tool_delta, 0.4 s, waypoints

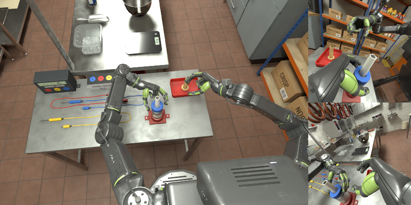R 147 762 449, -82 56 -7, -9 -1 100, 47, tips 15 16 124, 24 77 125, 6 77 125, -10 40 66, -21 39 60. L 2 853 402, 29 57 -77, -93 0 -35, 74, tips 15 -2 124, 23 -91 125, 7 -91 125, -10 -41 60, -22 -39 55. Base. Camera 995, -1 90 44, 100 1 0

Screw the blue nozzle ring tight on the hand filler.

R501500501501499500501t500500500i500501500m500500500r500500500l500500500 L499504502558499459494t500498500i500503500m500502500r500500503l501500502 B500500500
